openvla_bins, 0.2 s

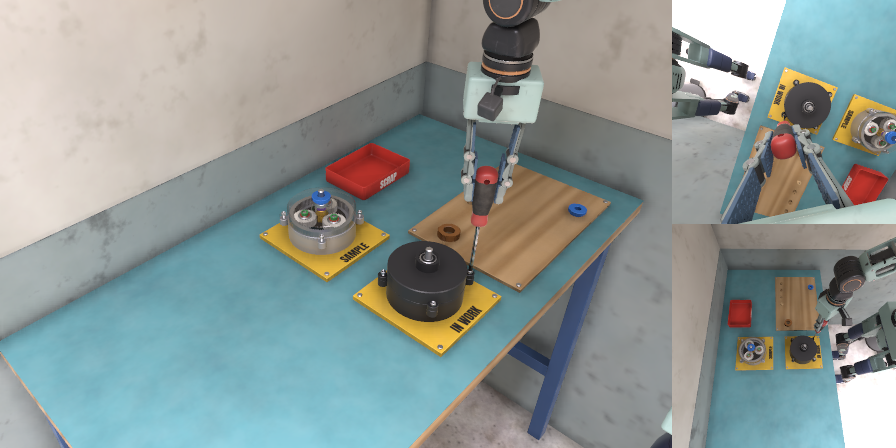R 224 -56 885, 0 80 60, -99 -9 13, 31. Base. Camera 1583, -1 -80 -60

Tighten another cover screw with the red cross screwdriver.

127 128 128 129 197 180 0 128 128 128
